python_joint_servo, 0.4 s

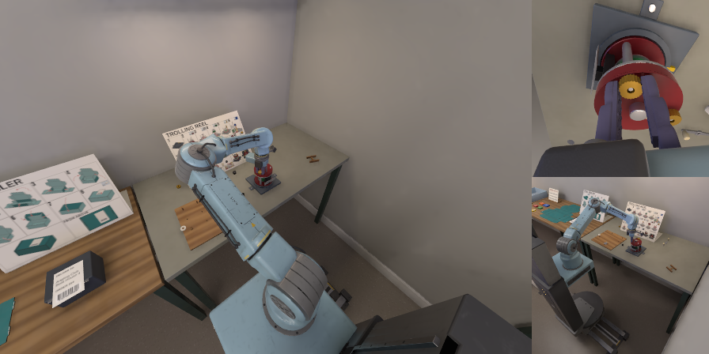R joints -14 67 -76 99 43 88 138, 531 -246 914, 0 0 -100, 89 46 0, 19. Torso joints 521. Base. Camera 5 135 1512, 57 -44 -70, -61 -79 0
arm.servo_j([-0.247, 1.166, -1.327, 1.729, 0.749, 1.527, 2.412])
arm.gripper.move(0.019)
torso.move(0.521)
base.move(0.000, 0.000, 0.000)

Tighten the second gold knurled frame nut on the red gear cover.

arm.servo_j([-0.246, 1.168, -1.329, 1.729, 0.749, 1.530, 2.420])
arm.gripper.move(0.034)
